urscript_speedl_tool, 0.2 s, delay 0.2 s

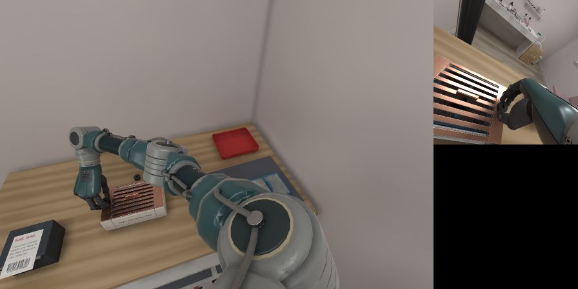R -382 610 361, 0 100 0, 7 0 -100, 18, tips 17 30 124, 24 64 126, 6 62 125, -10 42 56, -22 42 51. Base. Head -64 44. Camera 693, 0 69 72, 100 0 0

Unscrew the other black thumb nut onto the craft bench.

speedl(in_tool([0.004, -0.002, 0.000, 0.00, 0.00, 0.00]), a=5)
rq_move(246)
set_thumb([-0.008, -0.002, -0.001])
set_index([0.000, 0.000, 0.000])
set_middle([0.000, 0.000, 0.000])
set_ring([0.003, 0.007, -0.003])
set_little([0.000, 0.000, 0.000])
set_base([0.000, 0.000, 0.00])
set_head([0.00, 0.00])
